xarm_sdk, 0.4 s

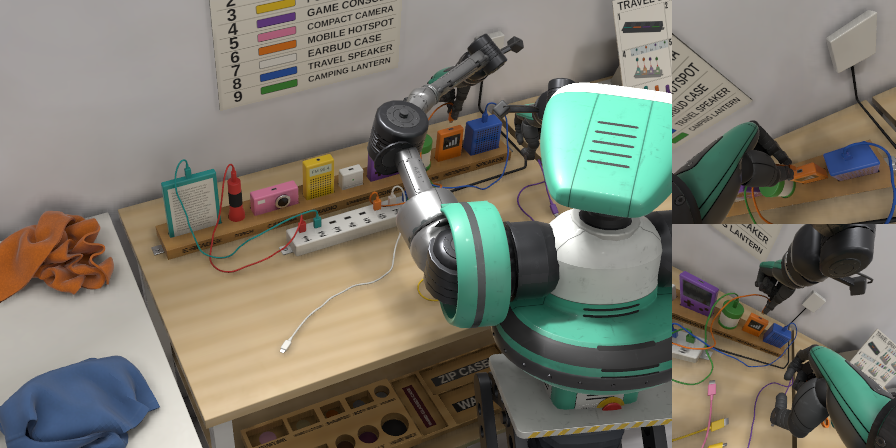R 503 -23 176, 1 -1 -100, 100 -2 1, 10, tips 18 29 107, 18 65 107, 6 43 74, -10 41 66, -21 39 59. L 690 80 151, -1 -4 -100, -86 -50 3, 0, tips 12 -36 126, 16 -53 126, 7 -45 63, -10 -42 56, -22 -42 51. Base. Camera -926 533 1324, 73 -9 -67, -12 -99 1
right.set_servo_cartesian([502.6, -22.8, 175.9, 179.6, 0.4, 89.1])
right.set_gripper_position(88)
right.move_thumb(17.6, 29.0, 106.6)
right.move_index(17.6, 64.9, 107.5)
right.move_middle(6.5, 43.1, 74.0)
right.move_ring(-9.5, 40.5, 65.8)
right.move_little(-20.9, 38.8, 59.1)
left.set_servo_cartesian([690.0, 79.9, 150.9, 178.2, -1.9, -59.6])
left.set_gripper_position(0)
left.move_thumb(11.9, -36.3, 126.4)
left.move_index(16.4, -52.8, 125.9)
left.move_middle(6.8, -45.0, 62.8)
left.move_ring(-10.0, -42.3, 56.0)
left.move_little(-21.8, -41.9, 50.8)
base.move(0.0, 0.0, 0.0)

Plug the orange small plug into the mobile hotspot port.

right.set_servo_cartesian([502.5, -22.6, 176.2, 179.6, 0.4, 89.1])
right.set_gripper_position(87)
right.move_thumb(17.5, 28.6, 106.4)
right.move_index(17.6, 64.7, 107.5)
right.move_middle(6.5, 43.2, 74.2)
right.move_ring(-9.6, 40.7, 65.7)
right.move_little(-21.5, 38.7, 58.9)
left.set_servo_cartesian([690.8, 79.2, 143.9, 177.7, -2.3, -56.2])
left.move_thumb(15.8, -56.2, 120.6)
left.move_index(18.2, -41.1, 121.7)
left.move_middle(6.7, -45.1, 62.7)
left.move_ring(-10.4, -41.7, 56.6)
left.move_little(-21.4, -41.9, 50.7)
